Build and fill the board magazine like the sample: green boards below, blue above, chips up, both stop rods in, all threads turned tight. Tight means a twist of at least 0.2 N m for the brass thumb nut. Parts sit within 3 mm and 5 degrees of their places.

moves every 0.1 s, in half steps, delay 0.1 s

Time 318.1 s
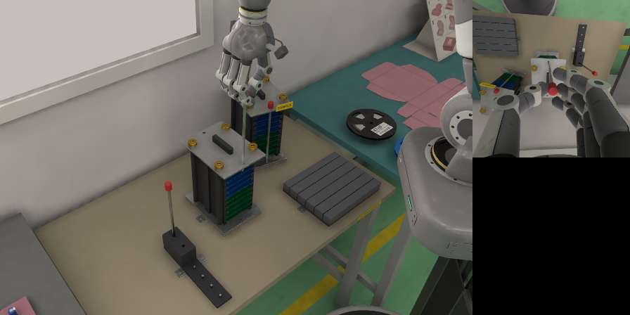C542 R509652478495600497424494436013t500483676i530511677m500519679r470513677e585529439

R502584501
R500586500
R501586498
R501580498
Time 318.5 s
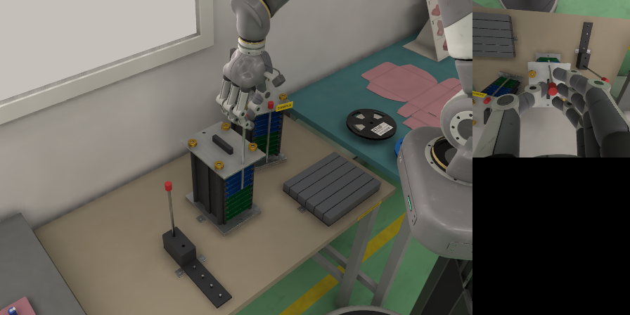C542 R509670478495600497424494436013t500483676i530511677m500519679r470513677e577535446

R500566500
R500550500
R500534500
R501520498
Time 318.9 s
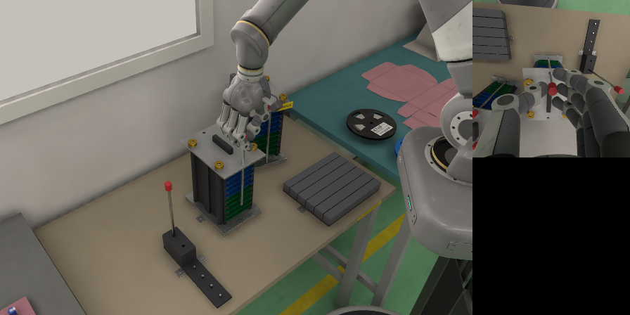C542 R509685478495600497424494436013t500483676i530511677m500519679r470513677e570541452

R501508498
hold
hold
R500504500
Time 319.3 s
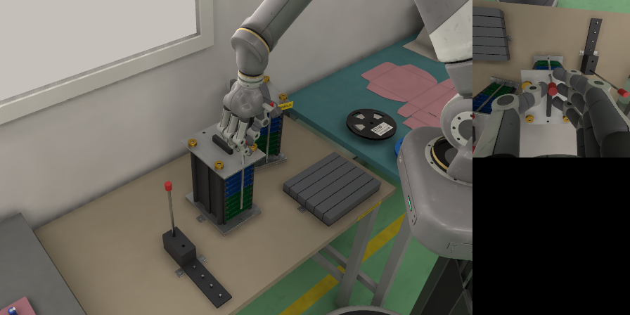C542 R509688478495600497424494436013t500483676i530511677m500519679r470513677e568542453

R500512500
R500522500
R500530500
R500534500
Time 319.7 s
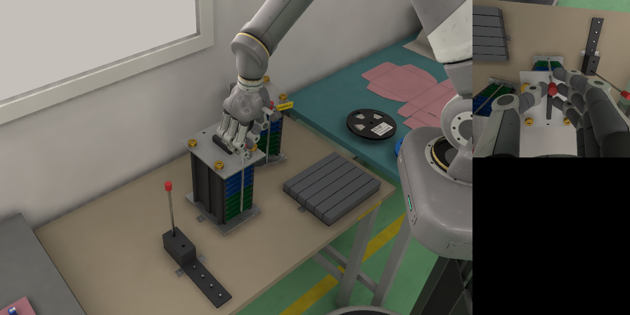C542 R509692478495600497424494436013t500483676i530511677m500519679r470513677e567544454

R499532502
R502524501
R502514501
R502506501
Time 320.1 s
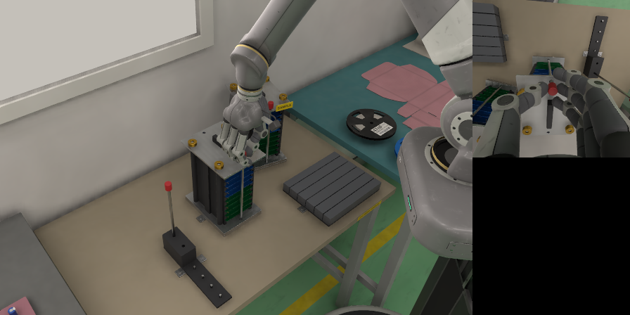C542 R509698478495600497424494436013t500483676i530511677m500519679r470513677e564547457

hold
hold
hold
R500502500
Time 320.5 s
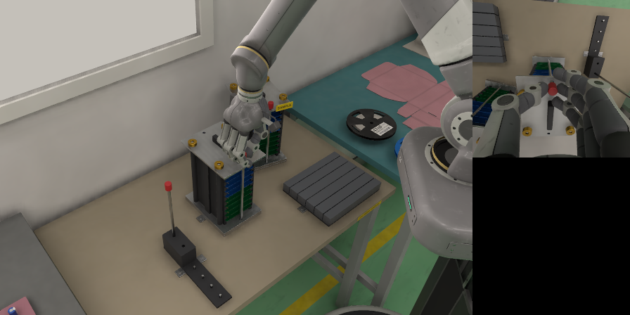C542 R509699478495600497424494436013t500483676i530511677m500519679r470513677e563548457

R500504500
R500506500
R500506500
R500506500
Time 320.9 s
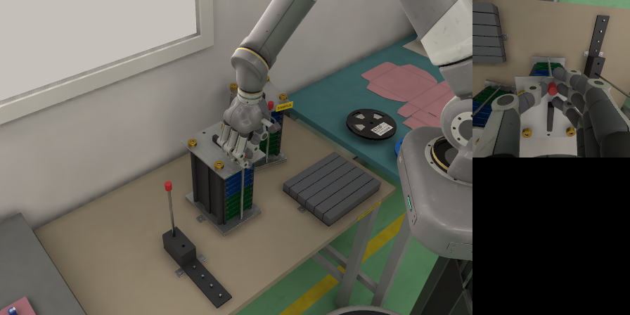C542 R509700479495600497424494436013t500483676i530511677m500519679r470513677e563548457

R500508500
hold
hold
hold
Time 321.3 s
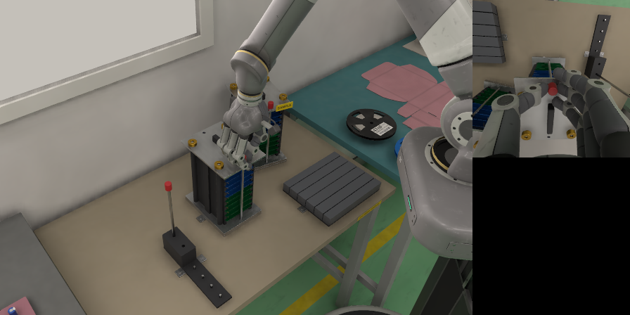C542 R509701479495600497424494436013t500483676i530511677m500519679r470513677e562549458

R501500498
R500502500
R500504500
hold
hold
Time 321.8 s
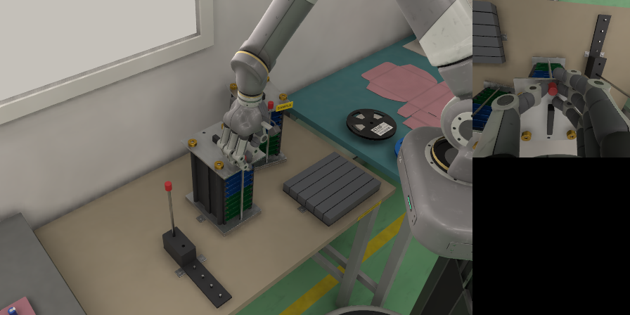C542 R509702478495600497424494436013t500483676i530511677m500520679r470513677e562550458

Rt500503499m500493497r500499500
Rt500501500m500497499r500499500
Rt500499500i500501500m500501500r500501500
Rt500498500i500503500m500502500r500503500
Rt500496500i500504500m500503500r500505500
Rt500495500i500505500m500504500r500505500
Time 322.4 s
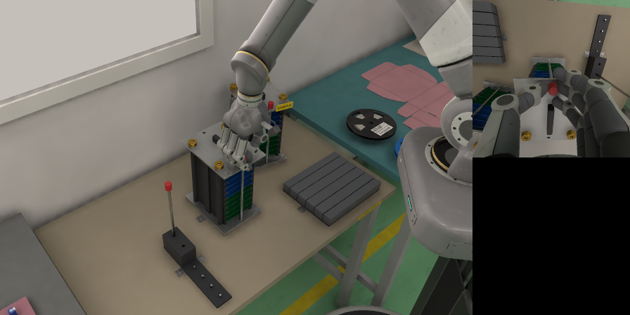C542 R509702478495600497424494436016t500482676i530512677m500522679r470513677e562550458

Rt500492500i500509500m500504499r500507500
Rt500492500i500508501m500501499r500506501
Rt500492500i500506501m500499499r500505501
hold
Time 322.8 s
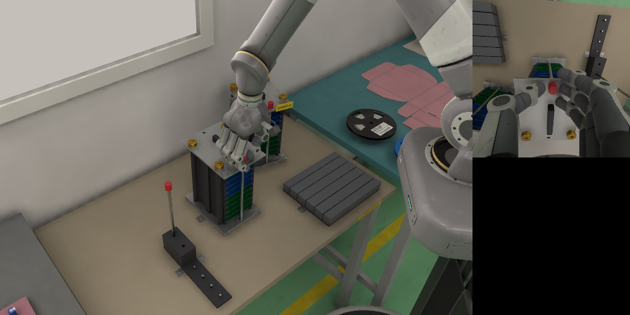C542 R509702478495600497424494436025t500476675i530520677m500525678r470521677e562550458

Rt500496501
Ri500501500
hold
R500502500t500499501
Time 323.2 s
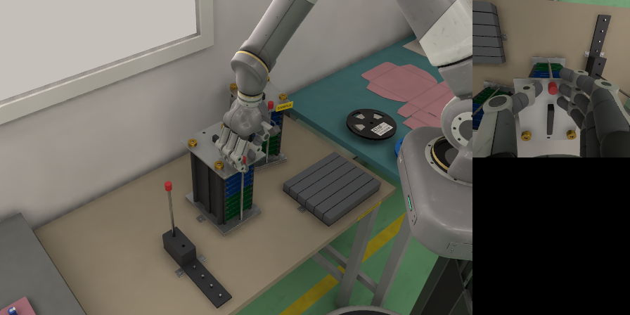C542 R509702478495600497424494436029t500472676i530523678m500524678r470523678e562550458

Rt500500501
hold
R500500500t500498500i500502500m500501500r500503500
R500488500t500498500
R498472499i500502500
R495460497t500501500m500501500
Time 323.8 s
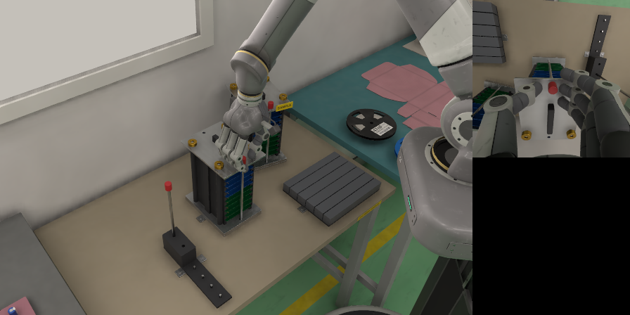C542 R509701478495600497424494436030t500471676i530525678m500525678r470525678e562549457

R488456493
R459458479498506499500
R429466463498516499500
R407480448501530498500
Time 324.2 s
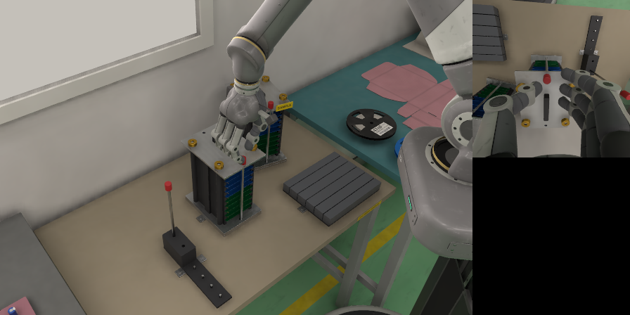C542 R505691476495600497422494437030t500472676i530525678m500525678r470526678e564545453

R395492441501542498500
R390504438501546498500
R392512439500546500500
R399518443500542500500
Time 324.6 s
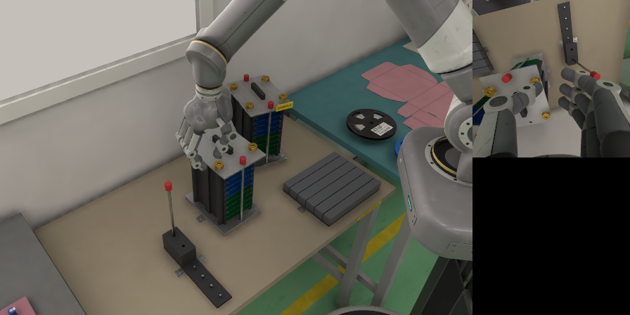C542 R483689464496600498408496462030t500472676i530525678m500525678r470526678e552550443

R413520451500534500500
R437516465500520500500
R463510481
R483504493501500503500
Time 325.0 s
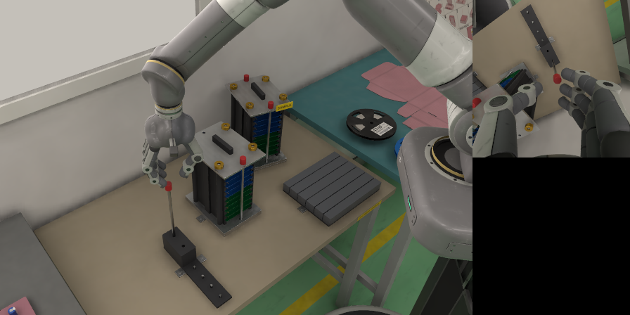C542 R464693453497600499401497486030t500472676i530526678m500526678r470526678e539560435

hold
hold
R500510500
R502522501
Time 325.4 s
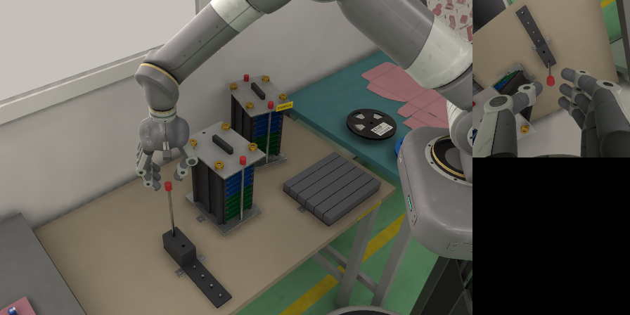C542 R462694452496600500401496487030t500472676i530526678m500526678r470526678e538561434

R501532503
R499534502
R500526500
R500516500
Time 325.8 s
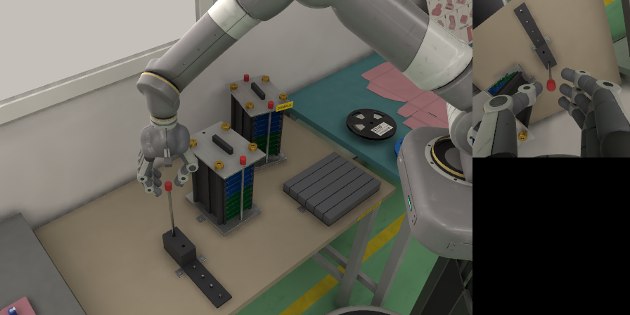C542 R462700453496600500401496486030t500472676i530526678m500526678r470526678e535565435

R500508500
hold
hold
Rt500504500i500496500m500496500r500496500
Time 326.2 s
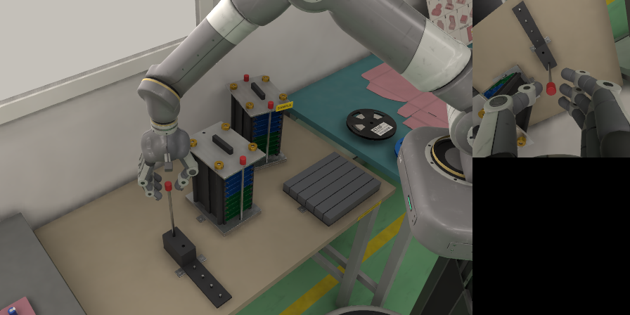C542 R461702453496600500401496486030t500472676i530526678m500526678r470526678e535566435

Rt500511500i500489500m500489500r500489500
Rt500504499i500498500m500498500r500499500
Rt500503500i500498500m500498500r500498500
Rt500501500i500499500m500499500r500499500
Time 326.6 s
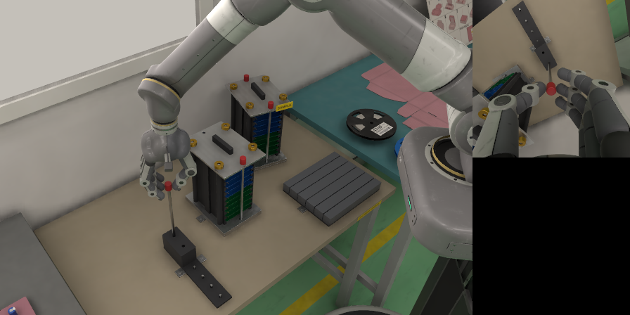C542 R461702453496600500401496486018t500478676i530520678m500520678r470521678e535566435

Rt500507498i500495499m500495499r500495499
Rt500503500i500497500m500497500r500497500
Rt500499500i500496500m500499500r500496500
Rt500504499i500499500m500497499r500499500
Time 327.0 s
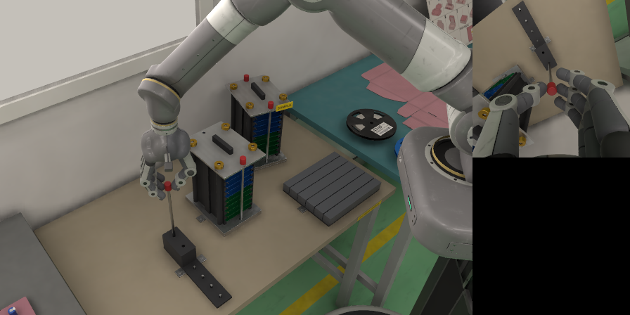C542 R461702453496600500401496486015t500480676i530517678m500519678r470517678e535566435

Rt500510496i500496498m500493497r500496498
Rt500515494i500495497m500491497r500495498
Rt500513495
Ri500496499m500489497r500496499
Rm500487496
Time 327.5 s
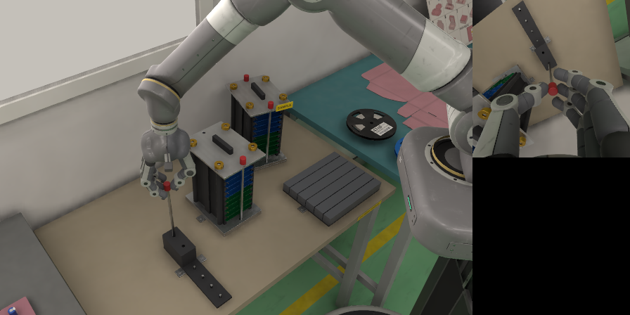C542 R461702453496600500401496486012t500484674i530512675m500520678r470512676e535566435

Ri500498500
hold
R500494500i500499500m500486496r500499500
R500486500
R500474500
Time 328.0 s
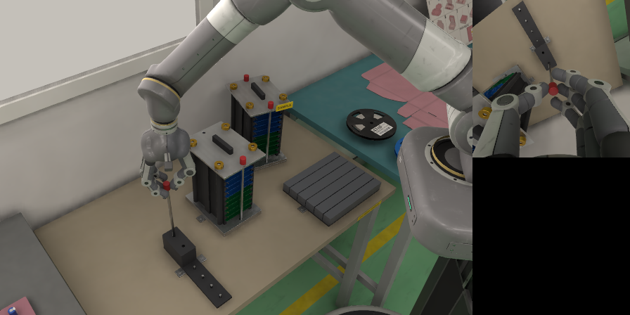C542 R461701453496600500401496486012t500484674i530509675m500520679r470510675e535566435

R503464499
R503452499
R500448500t500509497
R500450500t500508497r500501500
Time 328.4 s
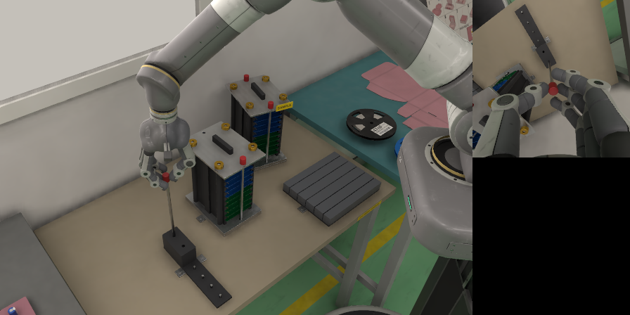C542 R461693453495600500401495486012t500484674i530509675m500520679r470510676e538561434

R500460500
R500472500t500508497
R500484500t500507498i500501501
R500492500
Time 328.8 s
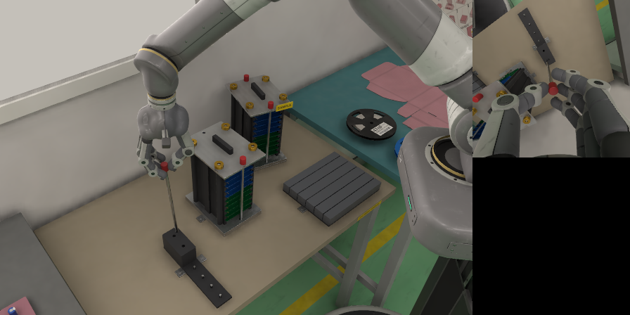C542 R462685452496600500401496486012t500484675i530509675m500520679r470510676e541557433

hold
Rm500487495
Rt500506498m500489496r500501501
Rt500505498i500501500m500490496
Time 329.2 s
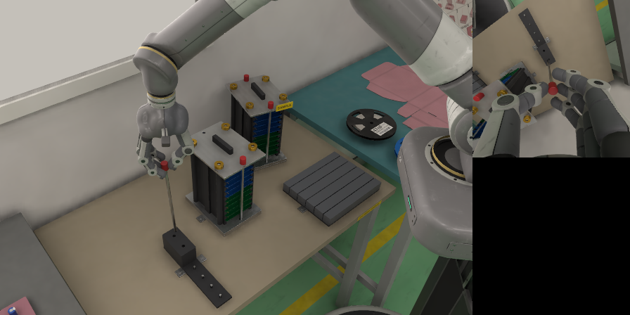C542 R462685452496600500401496486012t500484675i530510676m500520679r470510676e541556433

Rr500502501
R500496500t500504499m500490497
R500490500500504500500i500501501m500489497
R501482503500508500500m500489496
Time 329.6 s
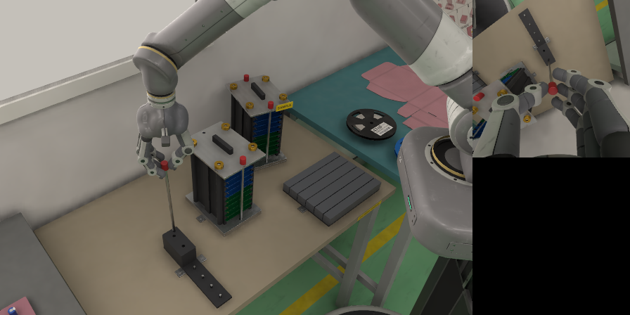C542 R461684452496600500401496487013t500483676i530511676m500520679r470512677e541556433

R502470504500516500500
R500456507500526500500t500504499m500491497
R501438514500540500500i500501500m500492497r500501501
R502426520500552500500t500503499
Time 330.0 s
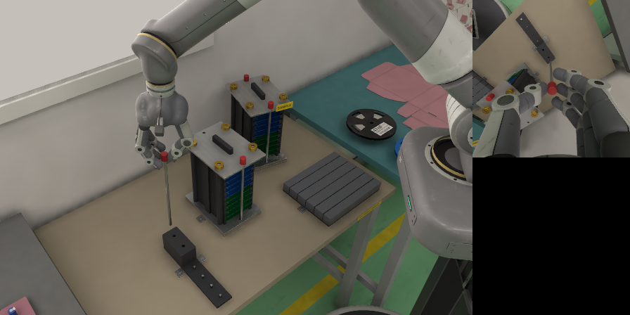C542 R462676454496600500400496503013t500482676i530511677m500519679r470512677e543553431

R503414530500566500500m500493497
R506408541498576499500t500503499i500501500m500493498r500501500
R508406553498584499500
R508408565500588500500
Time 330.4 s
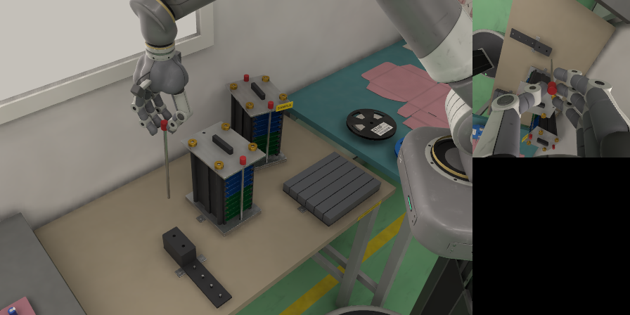C542 R463657462496600502416496553014t500482676i530512677m500519679r470514677e548548427

R510418573501590498500
R514428582501590498500
R517444591500590500500
R520458597500590500500
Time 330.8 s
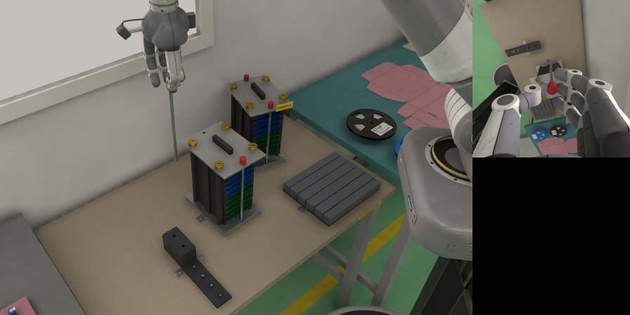C542 R465639479498600504470496595014t500482676i530513677m500519679r470514677e550546427

R523478599500588500500
R524494597500586500500
R525510589500580500500
R523518580500570500500
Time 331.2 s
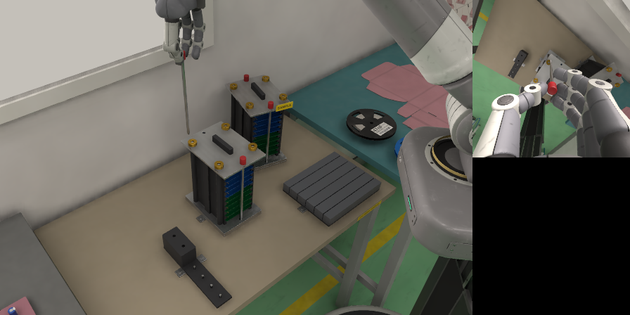C542 R471636500501600504536496593014t500482676i530513677m500519679r470514677e546552434

R520520565501558498500
R517520550500546500500
R511518532502532501500
R508512521502522501500
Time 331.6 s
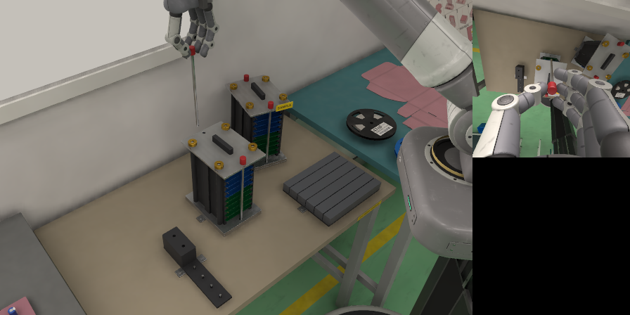C542 R475640513503600502571496570014t500482676i530513677m500519679r470514677e542559441

R505506512500512500500
R501502505500504500500
hold
hold
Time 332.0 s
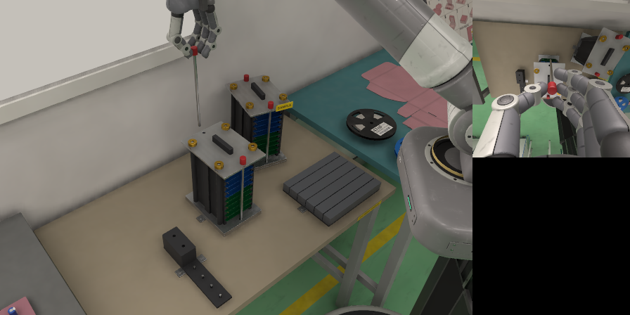C542 R476642516503600502576496564014t500482676i530513677m500519679r470514677e541561443

hold
hold
hold
R501498498
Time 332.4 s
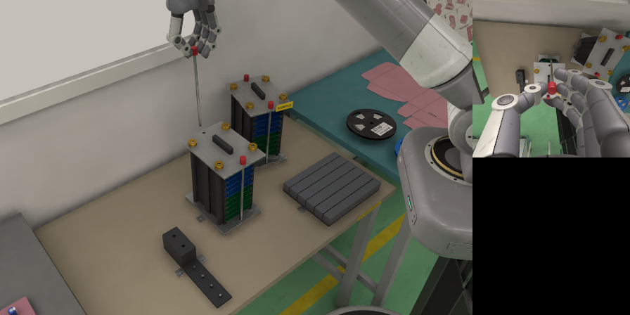C542 R476642516503600502576496565014t500482676i530513677m500519679r470514677e541561443

R505498496
R507500492
R511500490500502500500
R512500488
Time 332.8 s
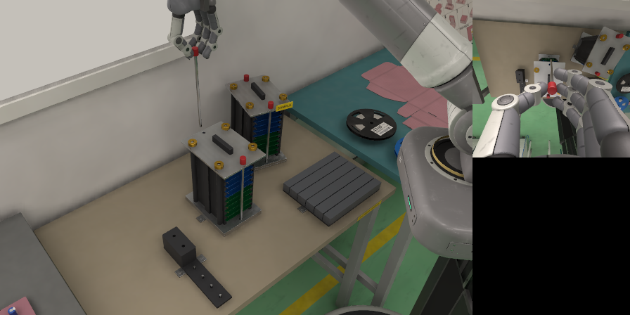C542 R477642515503600502576496565014t500482676i530513677m500519679r470514677e541560442

R512498488
R512498488
R511498490497500501500
R507500492
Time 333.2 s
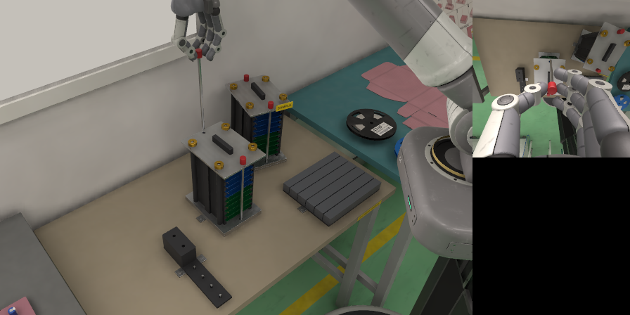C542 R479642512503600502577497564014t500482676i530513677m500519679r470514677e543557439

R505500496
hold
R501498498
hold
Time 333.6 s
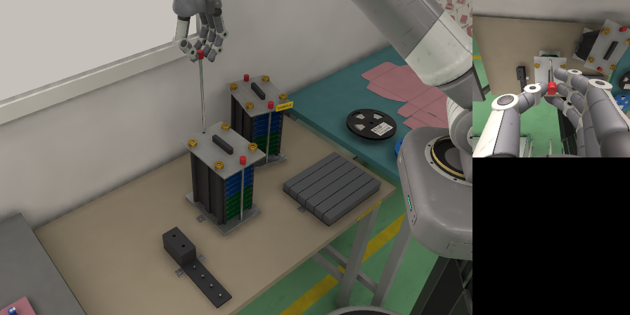C542 R480642511502600501577497564014t500482676i530513677m500519679r470514677e544556438

hold
R502500501
hold
R502500501499500502500
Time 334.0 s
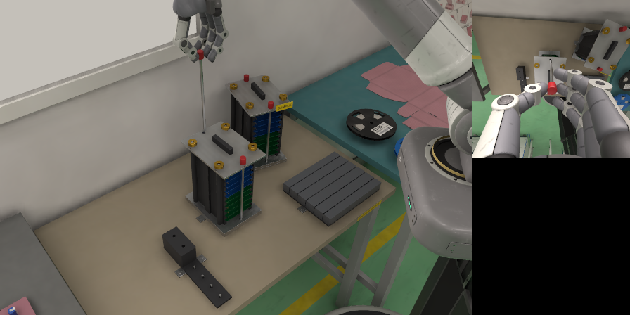C542 R480642511503600501577497564014t500482676i530513677m500519679r470514677e544555438

hold
R502500501497500501500
R500502500
hold
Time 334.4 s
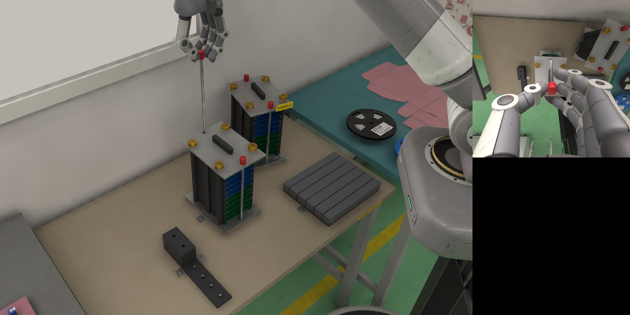C542 R480642511502600500577499564014t500482676i530513677m500519679r470514677e544555439

R498502499
R501504498
R501506498
R500506500
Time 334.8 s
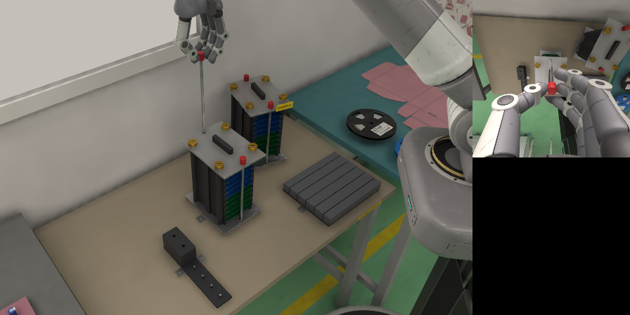C542 R480643511502600500577499564014t500482676i530513677m500519679r470514677e544556439

R500506500
R500506500
hold
hold
hold
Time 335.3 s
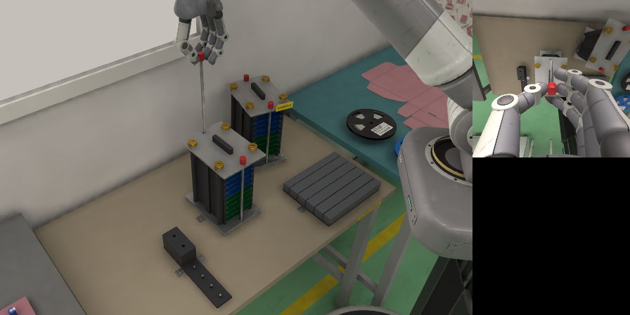C542 R480644511502600500577499564013t500482676i530513677m500519679r470514677e544556439

R500502500m500493497
R500498500
R502496501
R502492501t500504498m500492497
R503490499t500505498r500499500
R500492500i500499500
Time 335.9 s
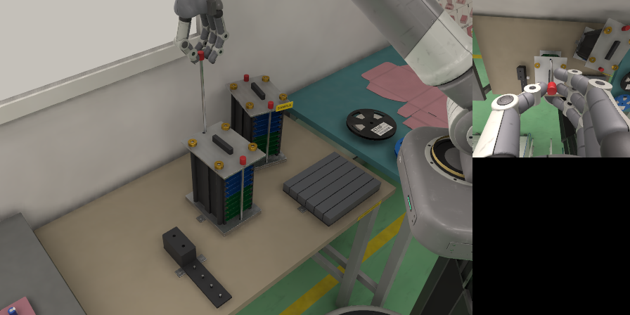C542 R480643511502600500577499564013t500482676i530513677m500518679r470514677e544556439

R500496500t500506498m500491497
R500498500
hold
hold
